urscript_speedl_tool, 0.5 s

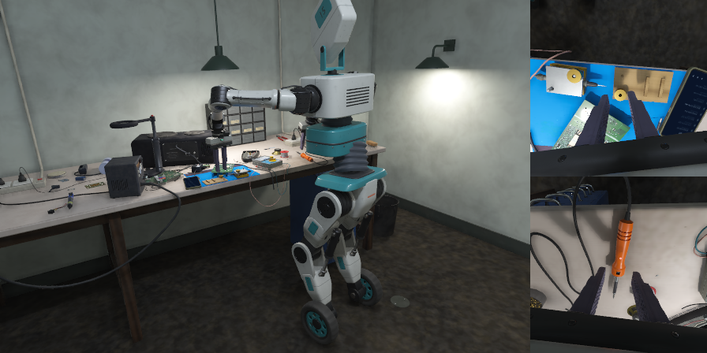R 222 488 2022, -14 92 36, -94 0 -35, 46. L -245 508 1708, 0 100 0, -73 0 -68, 33. Base. Camera 566, -1 31 95, 100 4 0

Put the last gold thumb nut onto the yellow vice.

speedl(in_tool([0.000, 0.000, 0.000, 0.00, 0.00, 0.00]), a=5) # right
rq_move(163) # right
speedl(in_tool([-0.005, 0.007, 0.002, 0.00, 0.01, -0.27]), a=5) # left
rq_move(190) # left
set_base([0.000, 0.000, 0.000])
